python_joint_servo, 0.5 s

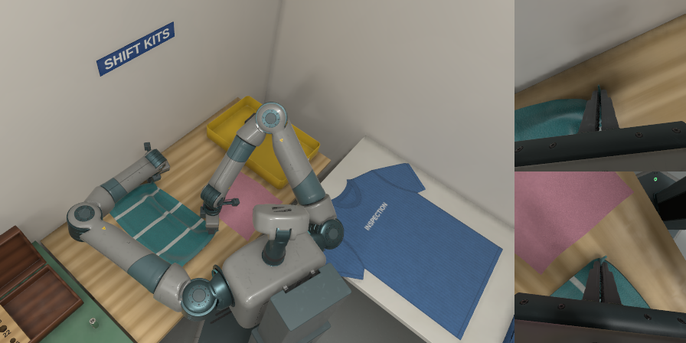R joints 129 -1 -123 128 -71 43 47, 371 34 822, 0 0 -100, -88 47 0, 3. L joints 98 32 -101 100 74 -75 73, 710 149 821, 37 1 -93, 3 -100 0, 5. Torso joints 549. Base. Camera -284 413 2253, 46 -39 -80, -52 -85 11
right.servo_j([2.255, -0.019, -2.146, 2.234, -1.235, 0.753, 0.821])
right.gripper.move(0.003)
left.servo_j([1.702, 0.560, -1.763, 1.741, 1.288, -1.301, 1.268])
left.gripper.move(0.005)
torso.move(0.549)
base.move(0.000, 0.000, 0.000)

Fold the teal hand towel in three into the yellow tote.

right.servo_j([2.265, -0.006, -2.135, 2.241, -1.219, 0.764, 0.811])
right.gripper.move(0.040)
left.servo_j([1.710, 0.557, -1.756, 1.731, 1.301, -1.307, 1.257])
left.gripper.move(0.044)
